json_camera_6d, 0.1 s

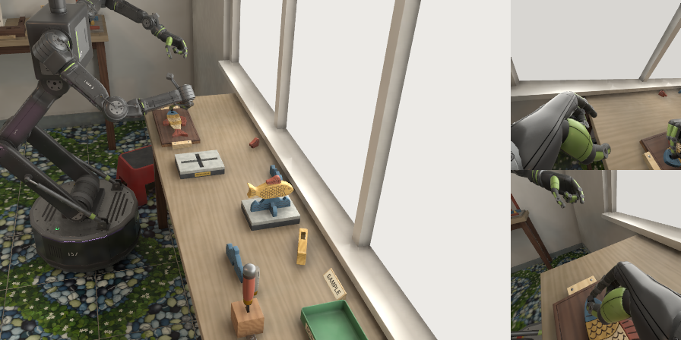R -368 -286 2365, -63 43 64, 47 -45 76, 1, tips 14 34 125, 16 56 126, 7 44 66, -10 42 59, -21 41 53. L -373 -548 2540, 17 96 -23, -96 11 -25, 34, tips 15 -13 125, 15 -81 125, 6 -43 74, -10 -40 66, -21 -39 59. Base. Camera 1105, 4 -84 -54
{"right": {"position": [-0.368, -0.286, 2.365], "rotation": [-0.614, -0.785, -0.086, 0.469, -0.450, 0.760], "gripper": 0.001, "thumb": [0.014, 0.034, 0.125], "index": [0.016, 0.056, 0.126], "middle": [0.007, 0.044, 0.066], "ring": [-0.010, 0.042, 0.059], "little": [-0.021, 0.041, 0.053]}, "left": {"position": [-0.373, -0.548, 2.540], "rotation": [0.217, -0.264, -0.940, -0.961, 0.111, -0.253], "gripper": 0.034, "thumb": [0.015, -0.013, 0.125], "index": [0.015, -0.081, 0.125], "middle": [0.006, -0.043, 0.074], "ring": [-0.010, -0.040, 0.066], "little": [-0.021, -0.039, 0.059]}, "base": [0.000, 0.000, 0.000]}

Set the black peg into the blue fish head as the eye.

{"right": {"position": [-0.365, -0.285, 2.365], "rotation": [-0.614, -0.784, -0.085, 0.470, -0.450, 0.760], "gripper": 0.000, "thumb": [0.015, 0.039, 0.123], "index": [0.017, 0.051, 0.124], "middle": [0.007, 0.044, 0.066], "ring": [-0.010, 0.042, 0.060], "little": [-0.021, 0.040, 0.054]}, "left": {"position": [-0.373, -0.548, 2.540], "rotation": [0.217, -0.264, -0.940, -0.961, 0.111, -0.253], "gripper": 0.034, "thumb": [0.015, -0.013, 0.125], "index": [0.015, -0.081, 0.125], "middle": [0.006, -0.043, 0.074], "ring": [-0.010, -0.040, 0.066], "little": [-0.021, -0.039, 0.060]}, "base": [0.000, 0.000, 0.000]}
